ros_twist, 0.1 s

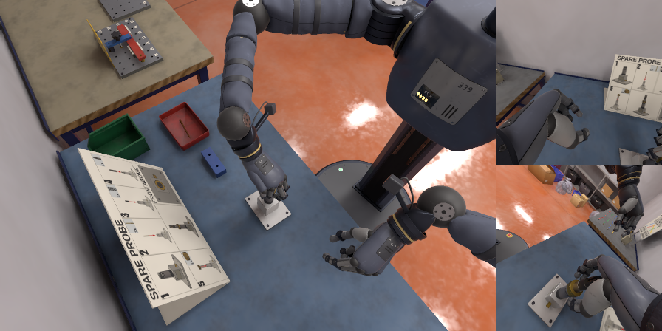R 508 -149 972, 0 0 -100, -11 99 0, 39, tips 15 20 125, 24 74 125, 6 74 126, -10 40 66, -21 39 60. L 534 67 1054, 24 -56 -79, -92 -40 0, 13, tips 15 -27 124, 15 -67 126, 7 -43 74, -10 -40 66, -21 -39 60. Base. Camera 768 80 1723, -30 -37 -88, -76 65 -1

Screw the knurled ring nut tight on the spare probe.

right_twist: {linear: {x: 0.002, y: 0.004, z: -0.008}, angular: {x: 0.02, y: 0.01, z: 1.88}}
right_gripper: {position: 0.039}
right_thumb: {thumb_x: 0.000, thumb_y: 0.000, thumb_z: 0.000}
right_index: {index_x: 0.000, index_y: 0.000, index_z: 0.000}
right_middle: {middle_x: 0.000, middle_y: 0.000, middle_z: 0.000}
right_ring: {ring_x: 0.000, ring_y: 0.000, ring_z: 0.000}
right_little: {little_x: 0.000, little_y: 0.000, little_z: 0.000}
left_twist: {linear: {x: 0.000, y: 0.000, z: 0.000}, angular: {x: 0.00, y: 0.00, z: 0.00}}
left_gripper: {position: 0.013}
left_thumb: {thumb_x: 0.000, thumb_y: 0.000, thumb_z: 0.000}
left_index: {index_x: 0.000, index_y: 0.000, index_z: 0.000}
left_middle: {middle_x: 0.000, middle_y: 0.000, middle_z: 0.000}
left_ring: {ring_x: 0.000, ring_y: 0.000, ring_z: 0.000}
left_little: {little_x: 0.000, little_y: 0.000, little_z: 0.000}
cmd_vel: {linear: {x: 0.000, y: 0.000}, angular: {z: 0.00}}
